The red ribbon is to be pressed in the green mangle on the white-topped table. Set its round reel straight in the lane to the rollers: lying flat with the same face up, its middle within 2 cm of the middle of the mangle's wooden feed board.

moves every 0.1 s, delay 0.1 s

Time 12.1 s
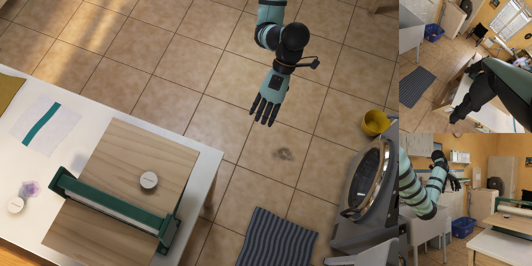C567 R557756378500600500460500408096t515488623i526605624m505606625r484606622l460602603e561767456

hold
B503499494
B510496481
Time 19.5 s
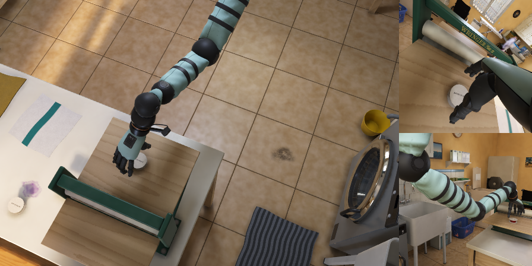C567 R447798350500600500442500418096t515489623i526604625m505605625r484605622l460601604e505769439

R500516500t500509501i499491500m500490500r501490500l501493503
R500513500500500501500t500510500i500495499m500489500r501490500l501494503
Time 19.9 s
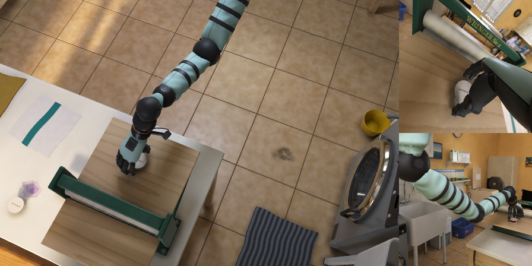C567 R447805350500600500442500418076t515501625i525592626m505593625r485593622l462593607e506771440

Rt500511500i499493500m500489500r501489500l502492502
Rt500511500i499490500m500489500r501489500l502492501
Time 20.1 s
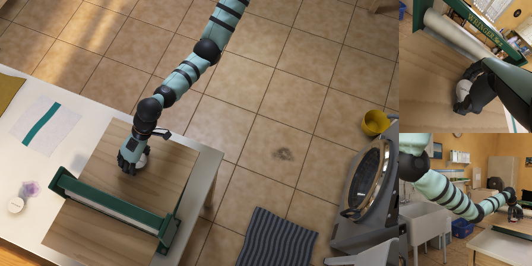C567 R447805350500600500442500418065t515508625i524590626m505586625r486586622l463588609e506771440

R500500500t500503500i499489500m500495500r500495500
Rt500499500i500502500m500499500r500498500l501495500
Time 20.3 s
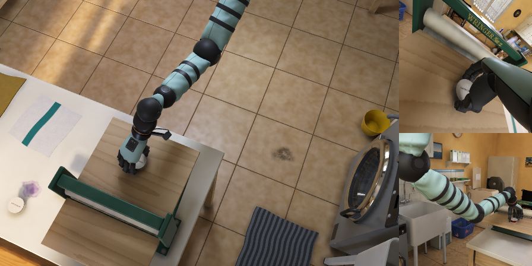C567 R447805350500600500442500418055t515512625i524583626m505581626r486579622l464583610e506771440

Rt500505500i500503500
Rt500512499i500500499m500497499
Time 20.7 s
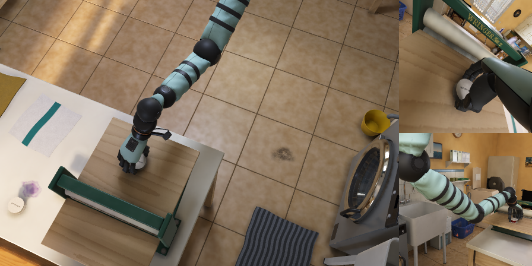C567 R447805350500600500442500418053t515514625i524582625m505583626r486579622l465580610e506771440

Rt500512498i500494499m500489498r500497500l501496500
R500499500t500512498i500494499m500487498r500496500
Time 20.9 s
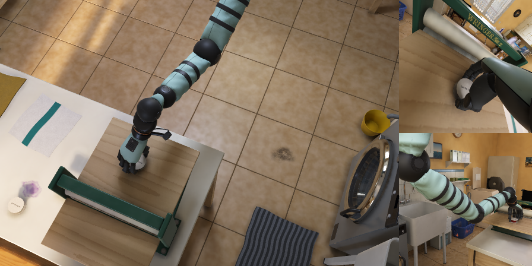C567 R447805350500600500442500418052t516516625i524581626m505584626r486579622l465579610e506771440

R500495498t500513498
R500491495
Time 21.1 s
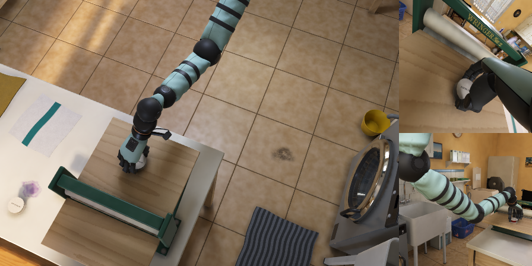C567 R447805350500600500442500418051t515514624i523579625m505582625r487576622l466576610e506771440

R500495489500499499500
R500502487500498499500
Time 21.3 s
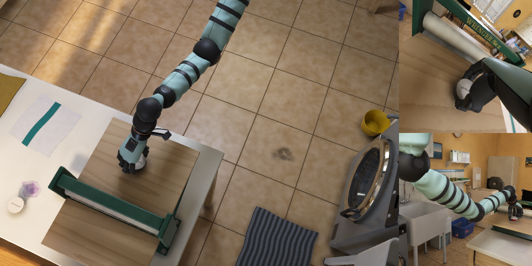C567 R447803348500600500442500418051t515514624i523579625m505582626r487576622l466576610e506770439

R499505491
R500506496
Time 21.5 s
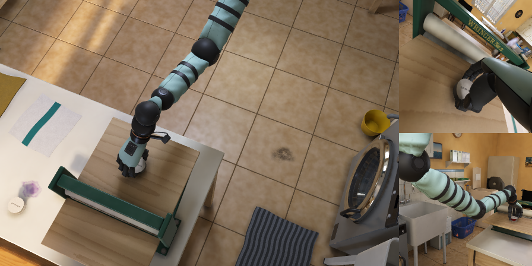C567 R447804345500600500444501417051t515514624i523579625m505582626r487576622l466576610e505767437

R500504499
R500501499
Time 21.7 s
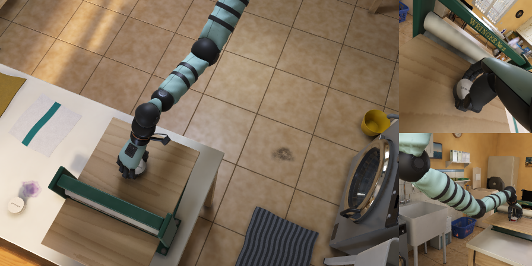C567 R447805345501600500444501417051t515514624i523579625m505581625r487576622l466576610e505766437

hold
hold
R500501500t500512499i500498500m500492499
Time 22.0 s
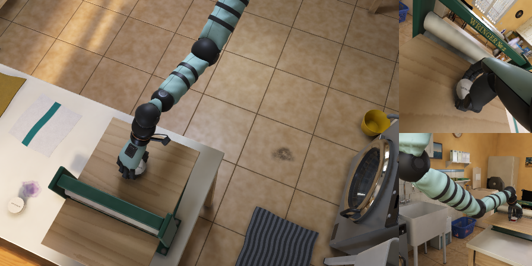C567 R447805345500600500444500417051t515514624i523579625m505581625r487576622l466576610e505766437

Rt500504500i500499500m500497500
Rt500499500i500501500m500501500r500501500
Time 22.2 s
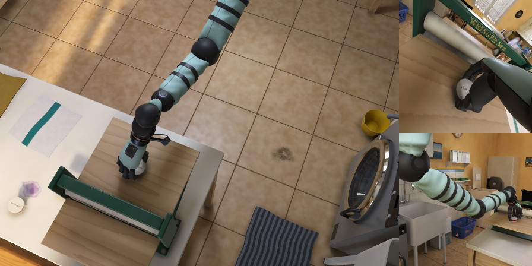C567 R446805344500600500444500417051t515514625i523579625m505582626r487576622l466576610e505766437

Rl500501500
Ri500501500m500501500r500502500l500502500
R500501500t500499500i500501500m500501500r500502500
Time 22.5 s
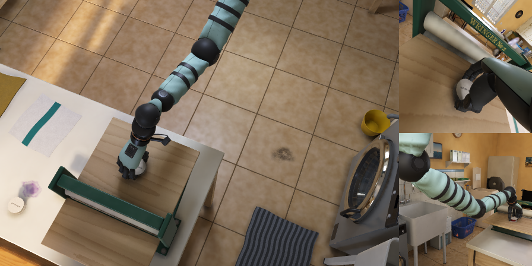C567 R447805345500600500444500417054t515512625i523580625m505583626r487577622l466576610e505766437

Rt500497500i500503500m500503500r500503500l499504500
R500499500t500492500i501507500m500506500r499508500l498508500
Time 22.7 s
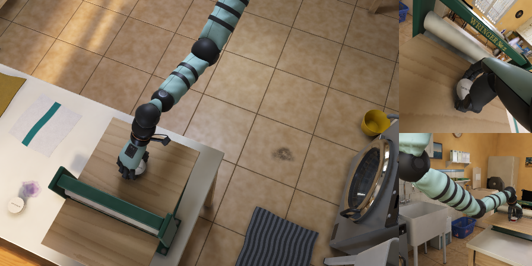C567 R447806345500600500444500417055t515512625i524580625m505584626r486578622l466577610e505766437

R500491501t500491500i501510501m500509500r499513500l497512499
R501481501t500490500i501511501m500510500r499514500l497512498
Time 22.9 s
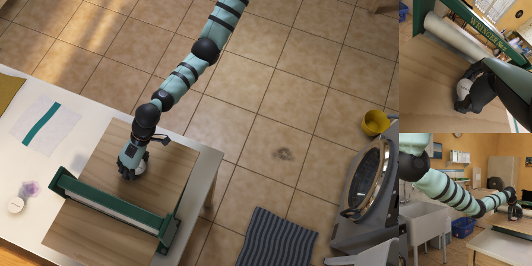C567 R447805345500600500444501417064t515507625i524585625m505588626r486583622l464583610e505766437

R502468503t500490500i501511500m500510500r499513500l498510497
R504459506499500500500t500492500l499506497
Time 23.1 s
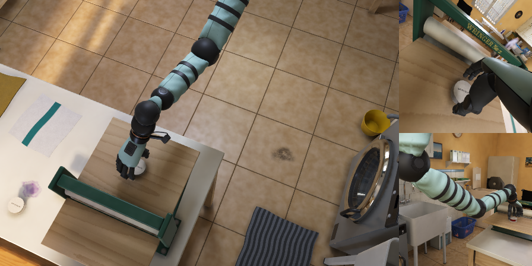C567 R447800345500600500444500417077t515501625i525593626m505594626r485593622l463592608e505766436

R507456511m500503500
R510460515
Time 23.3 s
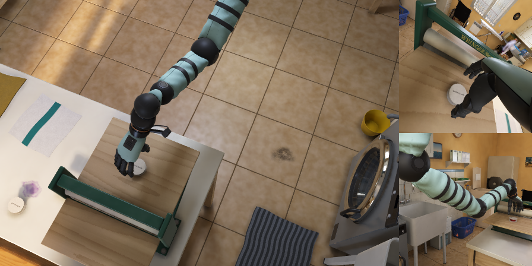C567 R448790347500600499444499417088t515495625i525597626m505599626r485598622l462594607e504765436

R510470515501501500500i500501500
R508481513
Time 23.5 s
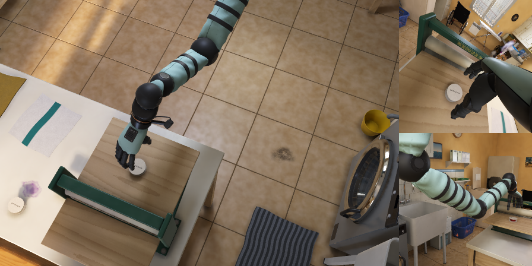C567 R450782350499600499443499418089t515495625i525598626m505599626r485598622l462593608e504766437

R506491508
hold
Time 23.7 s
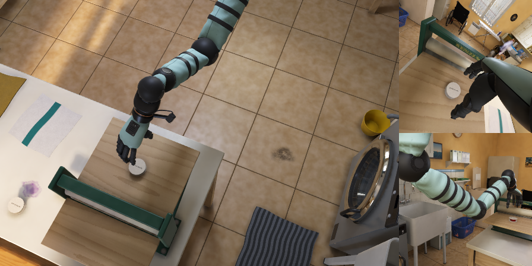C567 R452778353499600499443499418089t515495625i525599626m505599626r485598622l462593608e504767438

hold
R499500500500499500500
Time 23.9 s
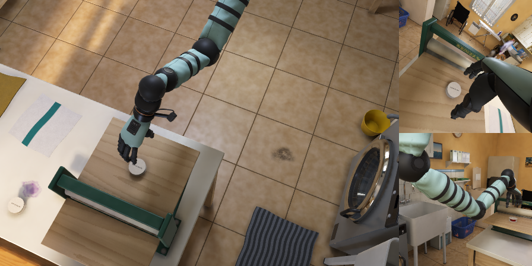C567 R452778353500600500443500418089t515495625i525599626m505599626r485598622l462593608e505767438

hold
hold
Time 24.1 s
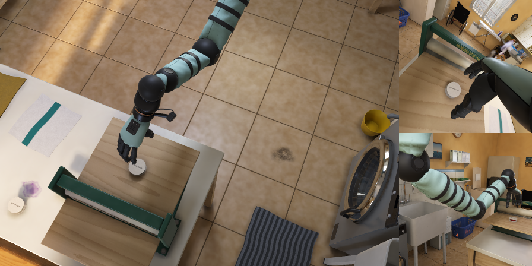C567 R452778353500600500443499418089t515495625i525599626m505599626r485598622l462593608e505767437

hold
hold
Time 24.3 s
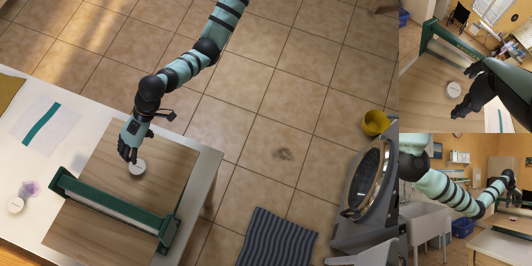C567 R452778353500600500443499418089t515495625i525599626m505599626r485598622l462593608e505767437

hold
hold
